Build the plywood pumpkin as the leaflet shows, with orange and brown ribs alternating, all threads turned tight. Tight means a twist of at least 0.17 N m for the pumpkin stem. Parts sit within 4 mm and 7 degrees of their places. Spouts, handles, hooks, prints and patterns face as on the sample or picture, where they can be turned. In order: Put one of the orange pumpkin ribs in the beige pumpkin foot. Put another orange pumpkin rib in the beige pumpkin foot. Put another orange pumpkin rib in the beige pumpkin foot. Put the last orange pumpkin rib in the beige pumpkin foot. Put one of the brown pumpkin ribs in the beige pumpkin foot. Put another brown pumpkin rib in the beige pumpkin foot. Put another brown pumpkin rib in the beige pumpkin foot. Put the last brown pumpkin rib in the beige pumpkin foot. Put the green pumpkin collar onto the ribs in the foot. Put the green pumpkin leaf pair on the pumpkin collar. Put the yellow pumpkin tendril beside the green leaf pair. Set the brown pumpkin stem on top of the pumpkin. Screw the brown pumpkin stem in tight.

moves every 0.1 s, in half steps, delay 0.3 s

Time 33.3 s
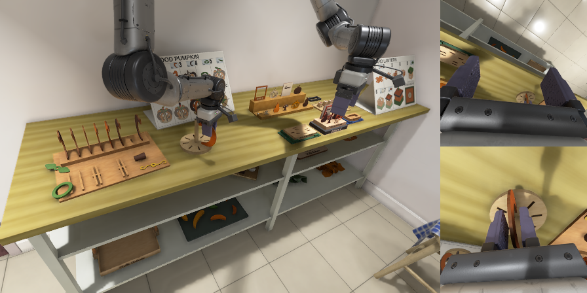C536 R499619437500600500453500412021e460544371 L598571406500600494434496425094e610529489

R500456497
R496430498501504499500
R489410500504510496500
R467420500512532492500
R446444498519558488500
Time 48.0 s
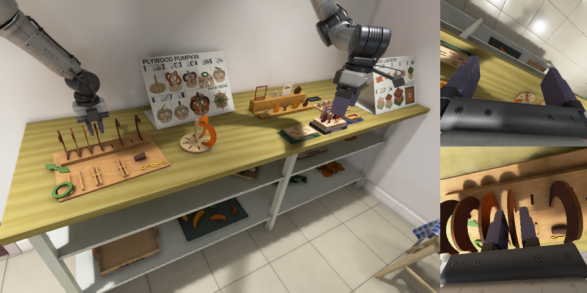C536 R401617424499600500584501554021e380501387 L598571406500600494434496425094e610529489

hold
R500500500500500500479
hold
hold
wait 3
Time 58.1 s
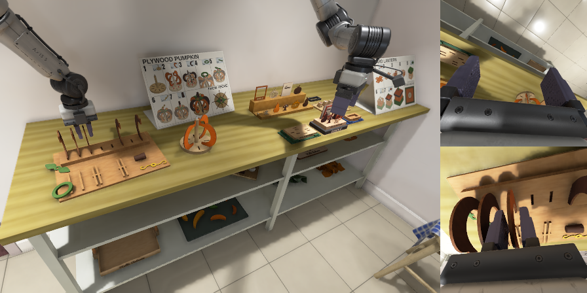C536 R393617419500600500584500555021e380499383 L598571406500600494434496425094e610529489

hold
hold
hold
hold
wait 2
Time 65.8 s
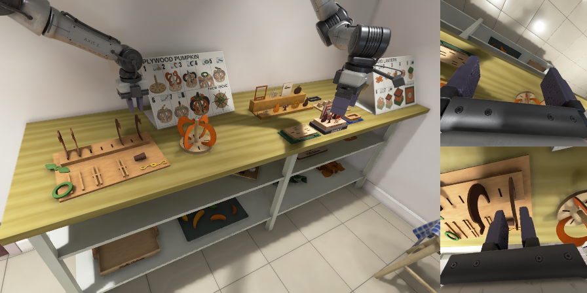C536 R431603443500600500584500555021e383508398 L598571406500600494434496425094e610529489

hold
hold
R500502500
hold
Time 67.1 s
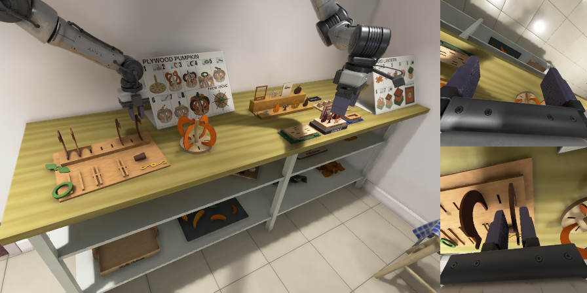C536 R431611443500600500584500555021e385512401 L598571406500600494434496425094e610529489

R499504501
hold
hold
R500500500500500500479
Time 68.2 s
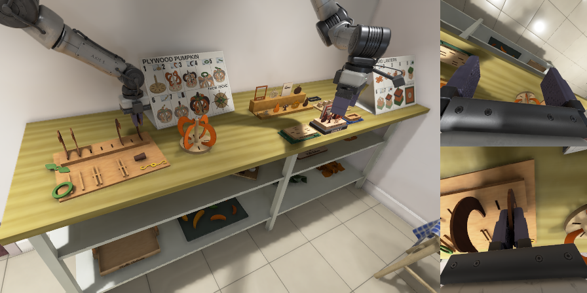C536 R431617443500600500584500554007e387515403 L598571406500600494434496425094e610529489

R524444502507510505500
R552432506517528512500
R579428512529548517500
R594430517540566520500
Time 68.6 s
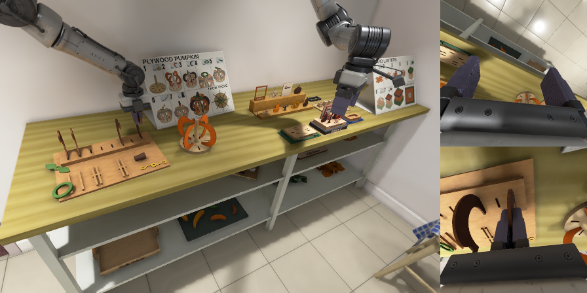C536 R432614443500600500584500554004e386514401 L598571406500600494434496425094e610529489

R603430517545578519500e518524508
R611428517542586510500e516520520
R620436515530588503500
R627448511511590500500
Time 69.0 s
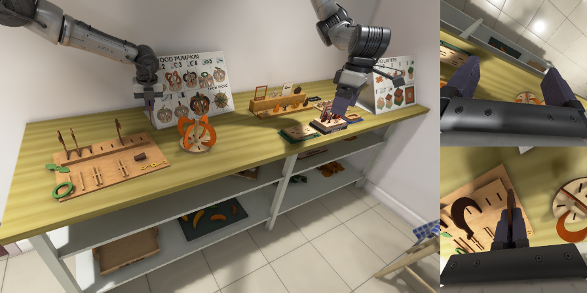C536 R446599445492597521597503524004e387515401 L598571406500600494434496425094e610529489

R631462507491588505500
R629476504474586516500e571532677
R619492499465582527500e603530685
R606504497463574531500e626524669
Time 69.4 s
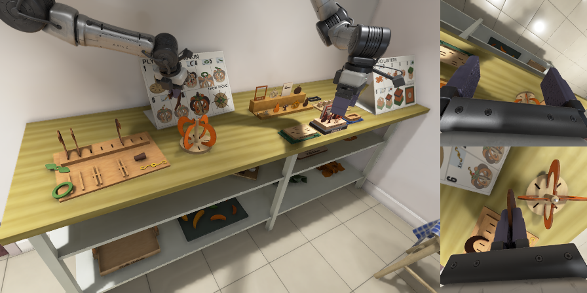C536 R471585448510590542592508462004e391520412 L598571406500600494434496425094e610528489

R579530498469562531500e620518624
R545566496475546526500e592516570
R517596495482528516500e559518522
R499608496493512507500e532522490
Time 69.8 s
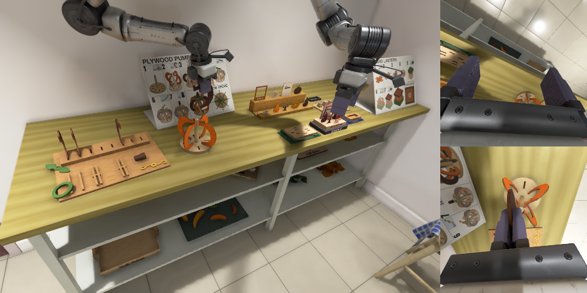C536 R497583449511598514553506415004e411526448 L598571406500600494434496425094e610528489

R490600495
R490580495e516510496
R493554498e517500512
R497530503
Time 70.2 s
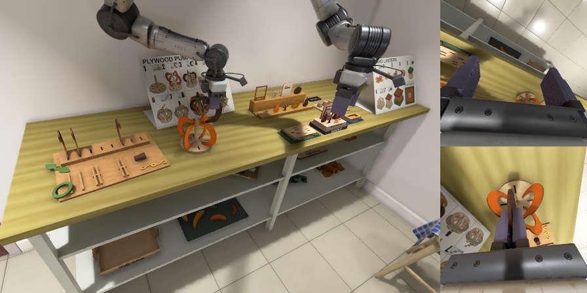C536 R502598448500600500531500405004e425530456 L598571406501600494434496425094e610528489

R500516500
R501508499
R500506500
hold
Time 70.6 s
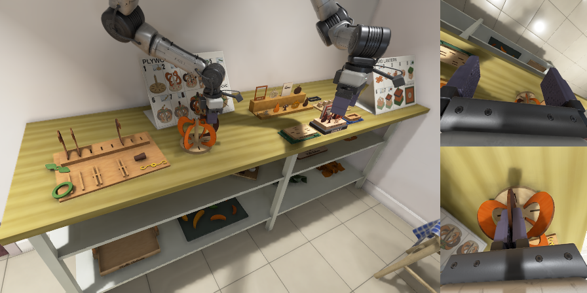C536 R501614448500600500531500405004e428531456 L598571406500600494434496425094e610528489

hold
R500500500
hold
hold
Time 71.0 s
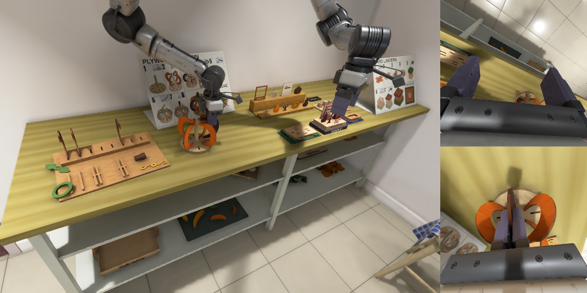C536 R501616448500600500531500405004e429532456 L598571406500600494434496425094e610528489

R499502499
R496504498
R496506498
R499508501
R500512500
R501512499
R501512499
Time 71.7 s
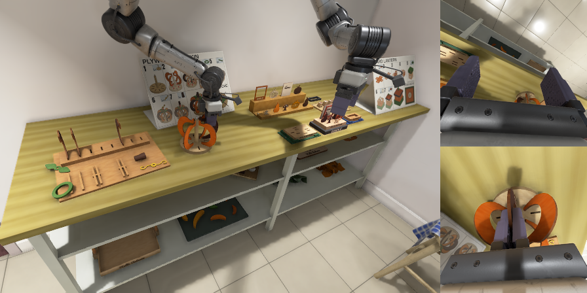C536 R500616447500600500531500405004e429532456 L598571406500600494434496425094e610528489

R500510500
R500510500
R503510500
hold
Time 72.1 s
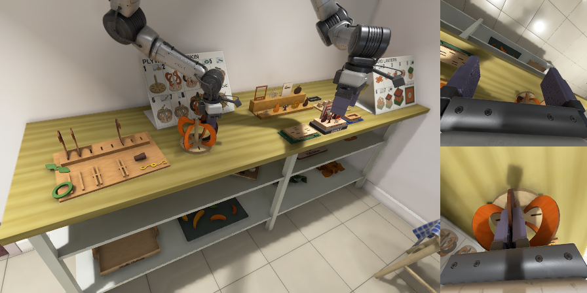C536 R500619447500600500531500405004e429532455 L598571406500600494434496425094e610528489

hold
R501500501500500500500
hold
hold
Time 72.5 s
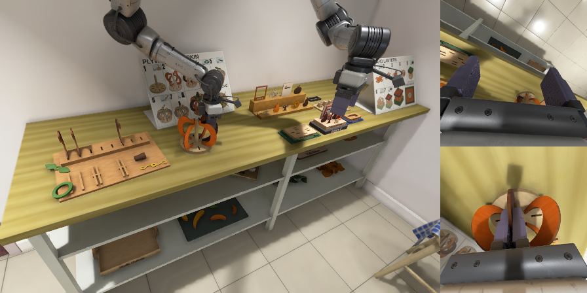C536 R500619447499600500531500405004e430533455 L598571406500600494434496425094e610528489

hold
R500500500500500500516
hold
hold
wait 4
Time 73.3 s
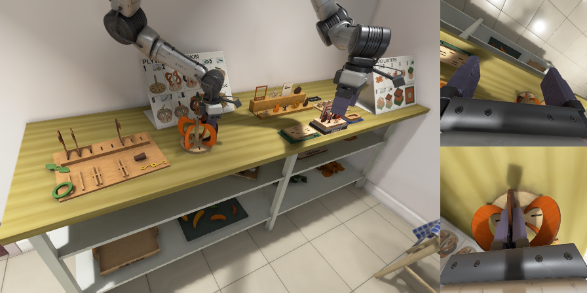C536 R500619448499600500531500405004e430533456 L598571406500600494434496425094e610528489

hold
R500498500
R499482499
R499462499
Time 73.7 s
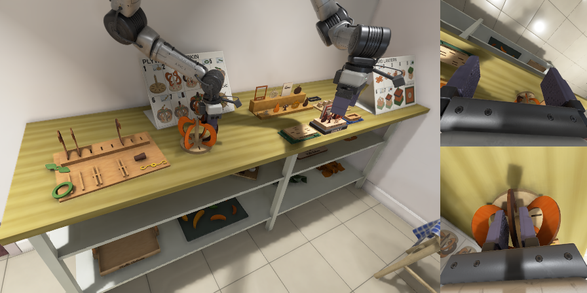C536 R500619448499600500531500405020e430533456 L598571406500600494434496425094e610528489

R497436500
R493418498500498497500e466474513
R473420498507484490500e435474486
R446436495516468485500e407476452
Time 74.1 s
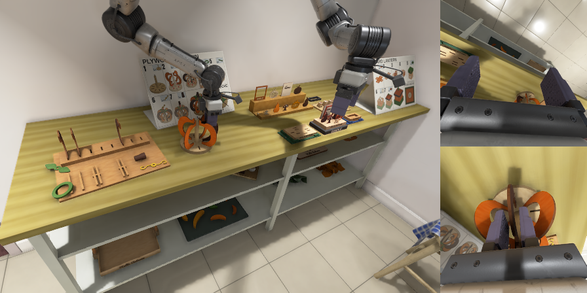C536 R500613447499600500531500405020e429531457 L598571406500600494434496425094e610528489

R420464493526450478500e384482403
R405486492534434472500e376484353
R391498489536424475500e391482320
R382502487538420482500
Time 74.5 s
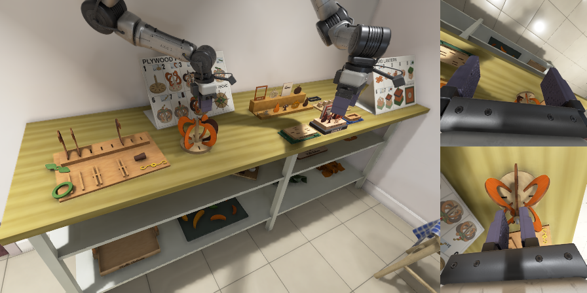C536 R492598447507599509545504411020e416526454 L598571406500600494434496425094e610528489

R375506485528416495500
R371508481513414505500
R371508478491414505500
R372508474476416500500
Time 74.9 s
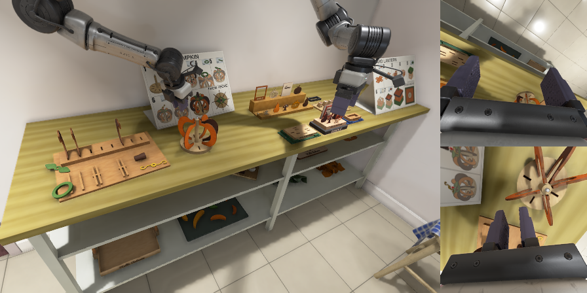C536 R469597444508592539587513451020e393521420 L598571406500600494434496425094e610528489

R381508474467422487500e467446452
R388508473464424476500
R398506475469434472500
R405506479476446474500
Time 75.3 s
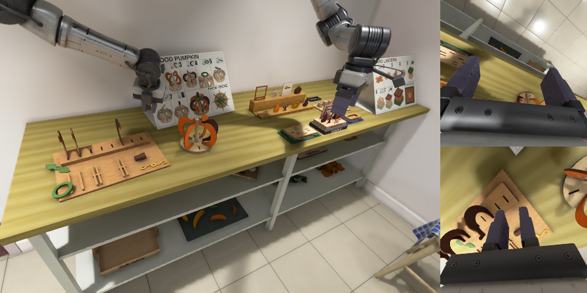C536 R442599439485595527599513510020e386514400 L598571406500600494434496425094e610528489

R426512484485466481500
R451518488493484490500
R478522493
R493518498
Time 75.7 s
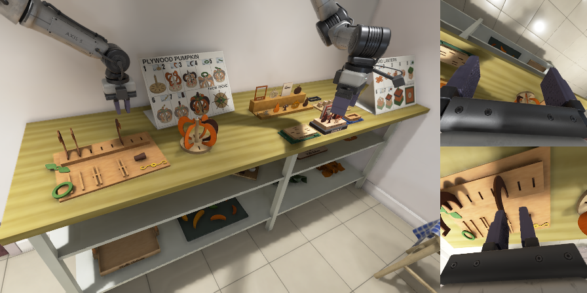C536 R423600435496600503588502548020e379500393 L598571406500600494434496425094e610528489

R500514500
R500510500
R500506500
hold
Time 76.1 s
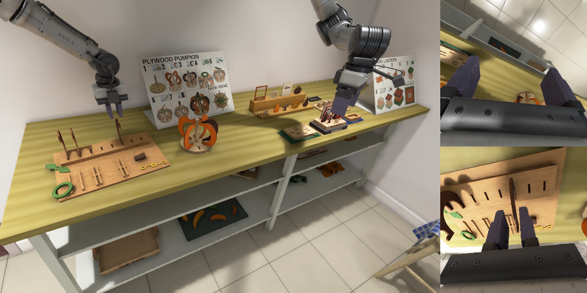C536 R416605433500600500584500554020e378498392 L598571406500600494434496425094e610528489

hold
R503514500
R503528500
R501540501e514528509
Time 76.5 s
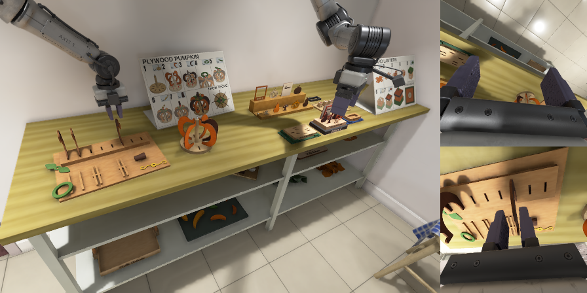C536 R416606433500600500584500554020e378499393 L598571406500600494434496425094e610528489

R500546500499500501500
R501540499
R500528500
R499514501
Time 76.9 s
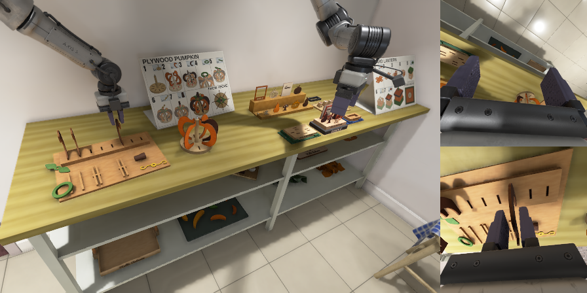C536 R416612433500600500584500554020e380502395 L598571406500600494434496425094e610528489

hold
hold
hold
R499500499500500500480
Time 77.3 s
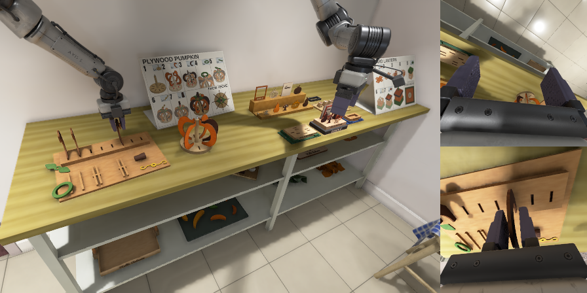C536 R416617433500600500584500554020e382507397 L598571406500600494434496425094e610528489

hold
R500500500
hold
hold
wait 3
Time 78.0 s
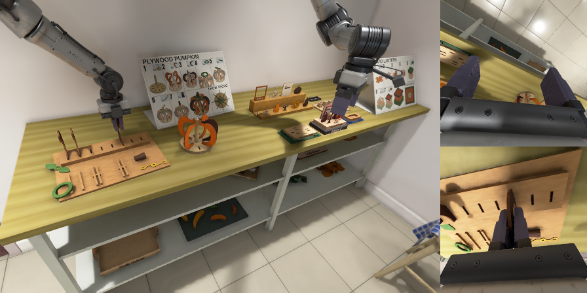C536 R416617433500600500584500554004e382507397 L598571406500600494434496425094e610528489

R501488499
R504468499500498500500
R520450498504486504500
R545438496509468510500
R564438495518446516500
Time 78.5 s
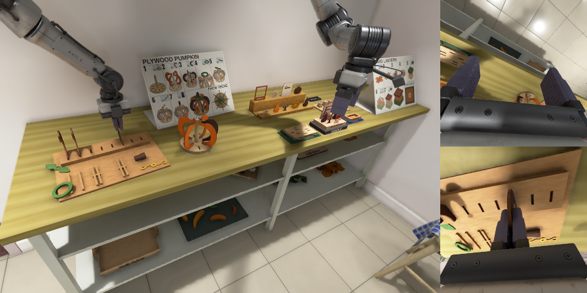C536 R416617433500600500584501554004e382506397 L598571406500600494434496425094e610528489

R565446497528428518500
R564454498535418514500
R564456498542416507500
R565458497544418498500e551534440
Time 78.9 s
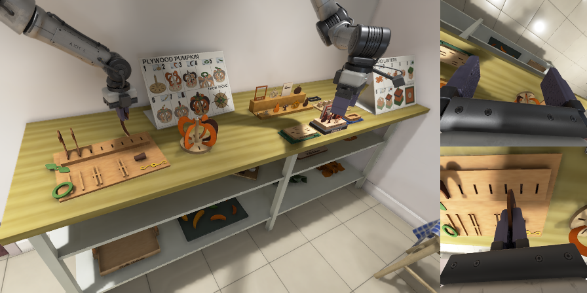C536 R424604433492600505570502572004e383505388 L598571406500600494434496425094e610528489

R568460497542422483500e549528444
R571464497534424469500
R574468494524424456500
R575472493512426448500
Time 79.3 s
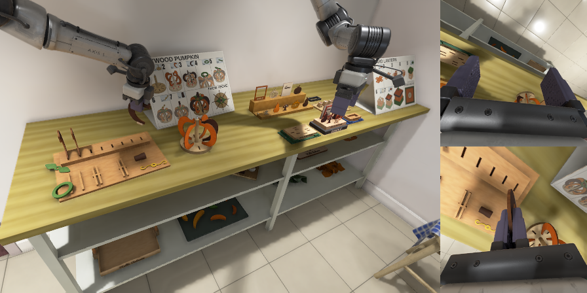C536 R438595432478594524517480596004e392513376 L598571406501600494434496425094e610528489

R580474492502428443500
R580478492494428446500
R580482489484424450500
R581486488476422459500
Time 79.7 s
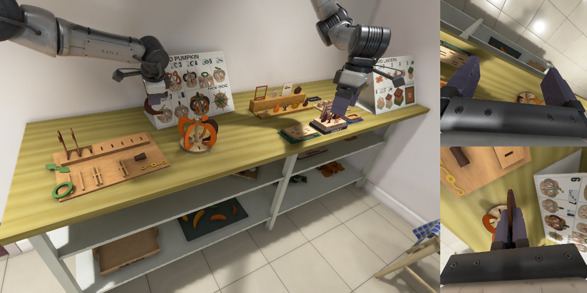C536 R454587431489594531456467583004e400516368 L598571406501600494434496425094e610528489

R583490489472420469500
R580500489468418483500
R575514490468418497500
R568538494474426507500e619556496
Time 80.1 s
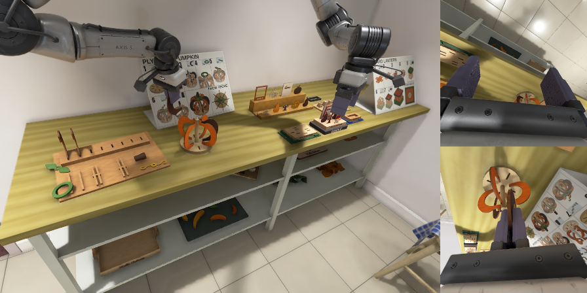C536 R471583429509597521411498546004e408522365 L598571406500600494434496425094e610528489

R555570498481440515500
R535592503488460514500
R512602510495482507500
R500592511
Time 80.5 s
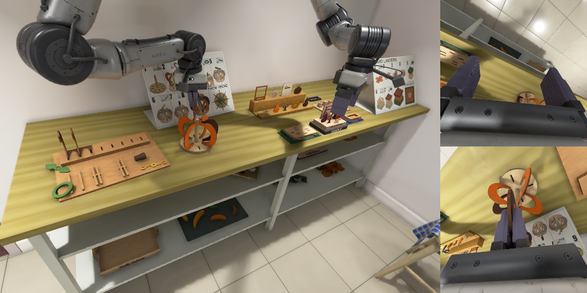C536 R487587427506600505401507488004e430534364 L598571406501600494434496425094e610528489

R497572508
R498548504
R499530501
R499516501
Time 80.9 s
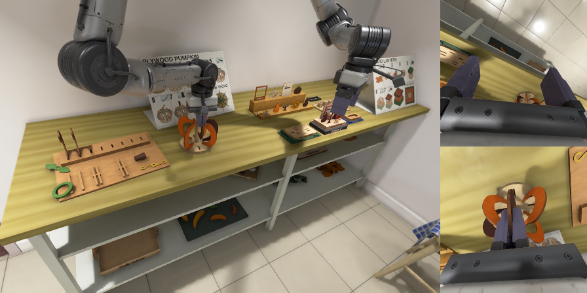C536 R492607429499600500405499469004e441540368 L598571406500600494434496425094e610528489

R499510501
R500506500
R500504500
hold
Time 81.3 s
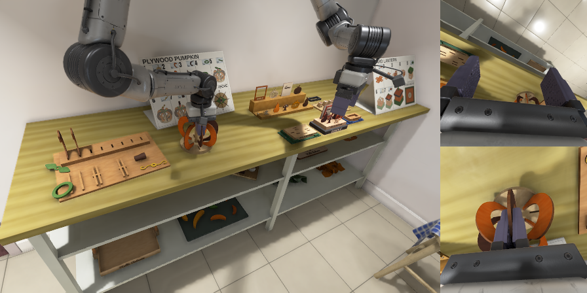C536 R491615429500600500405500470004e442541371 L598571406500600494434496425094e610528489

hold
hold
R500500503
R501500504
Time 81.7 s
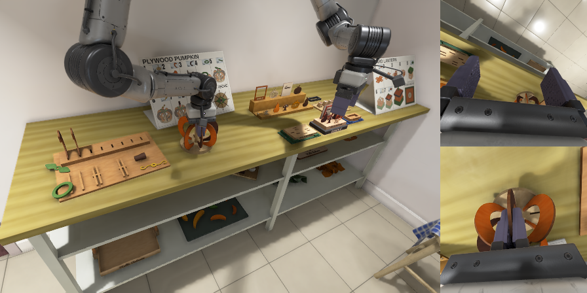C536 R491616429500600500405500470004e442541371 L598571406500600494434496425094e610528489

R501502504
R500504500
R500506500
R500508500
R500510500
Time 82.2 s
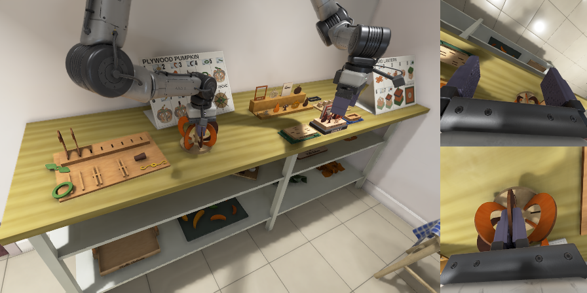C536 R492616430500600500405500470004e442542371 L598571406500600494434496425094e610528489

R500512500
R500514500
R500510500
R500510500
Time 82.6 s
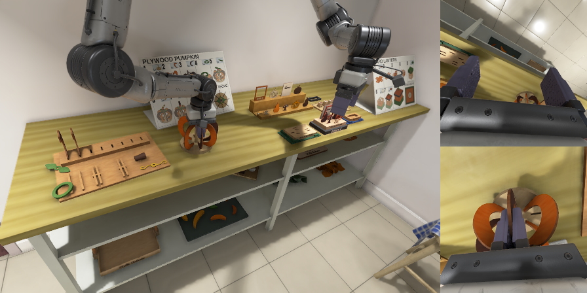C536 R492618430500600500405500470004e443542372 L598571406500600494434496425094e610528489

R500508500
R500508500
hold
R500508497501500499500
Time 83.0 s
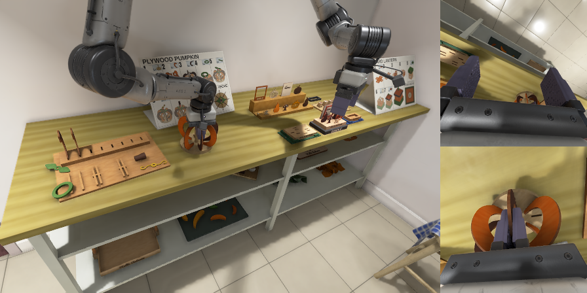C536 R492619430500600500405500470004e443542373 L598571406500600494434496425094e610528489

hold
hold
R500500500
hold
hold
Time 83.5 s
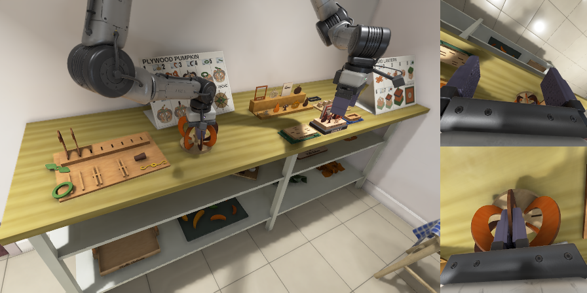C536 R492619430500600501405500470004e443542372 L598571406500600494434496425094e610528489

hold
R500500500500500500517
hold
hold
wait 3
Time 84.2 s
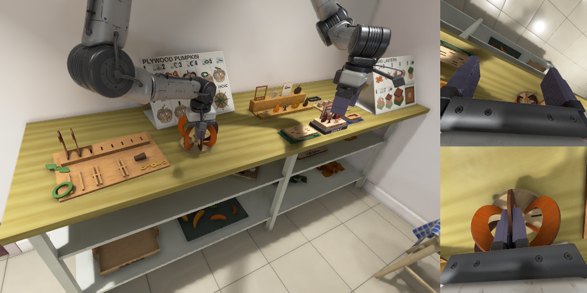C536 R491619430500600501405500470004e443542372 L598571406500600494434496425094e610528489

R501498501
R500482500
R500460500
R497432497
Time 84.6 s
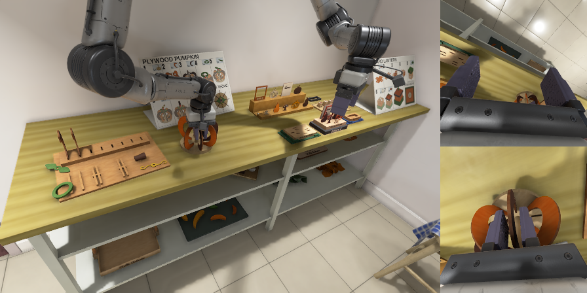C536 R491619430500600500405500470021e443542372 L598571406500600494434496425094e610528489

R490410498503504497500
R466406496512524489500
R438414495522546482500
R415434491530564491500
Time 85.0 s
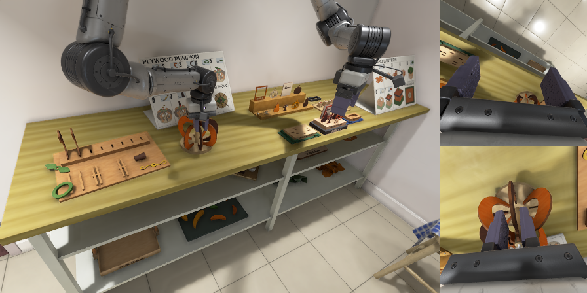C536 R491608430501600501405501470021e441541370 L598571406500600494434496425094e610528489

R406452489534576504500
R403464489527582524500
R397466489521580540500
R400468489508576550500
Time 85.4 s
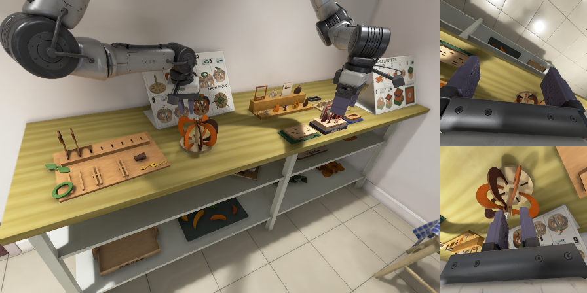C536 R480593429510599513401510500021e421530364 L598571406500600494434496425094e610528489

R402470485495572556500
R400474486485570557500
R400478486479568557500e470466503
R399490485472568553500
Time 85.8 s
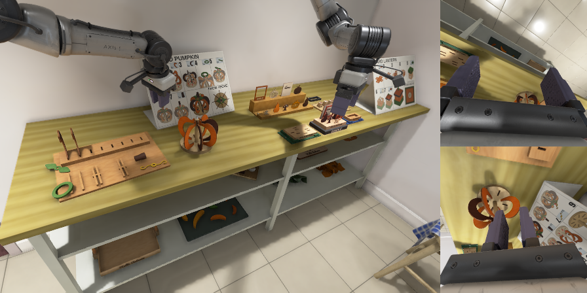C536 R456584426494597524423480561021e403515363 L598571406500600494434496425094e610528489

R399504482464568547500
R397520483457572536500
R400532483454576524500
R404538482453576505500
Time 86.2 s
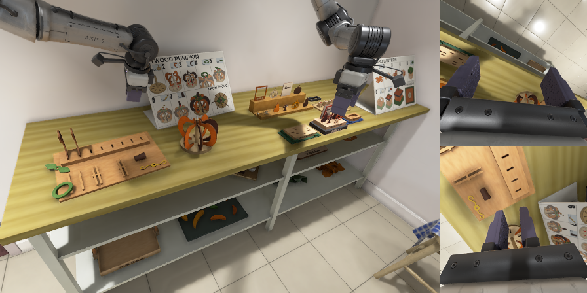C536 R435581423466592519475472593021e395507364 L598571406500600494434496425094e610528489

R407540482454576488500
R414538484461574476500
R424536486470570468500
R426536484477564464500
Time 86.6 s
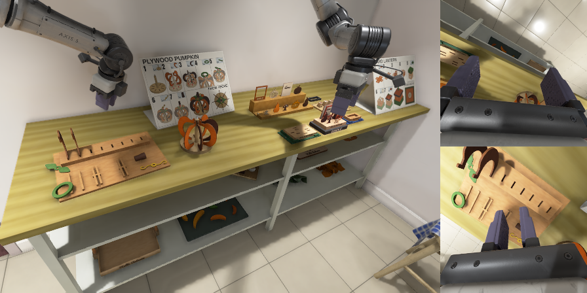C536 R413588419463592508531504595021e388498366 L598571406500600494434496425094e610528489

R421538486486558461500
R425538490493542469500
R445536494498522483500
R472530496
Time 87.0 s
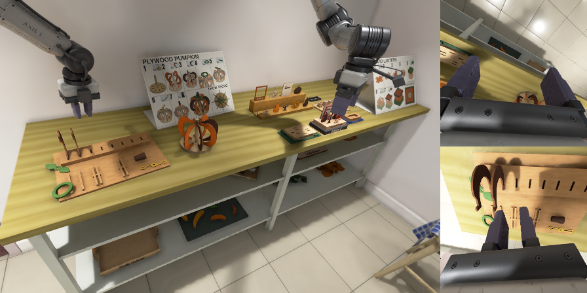C536 R396596415488599501574508566021e382487368 L598571406500600494434496425094e610528489

R492524497
R499516499
R500512500
R501506499
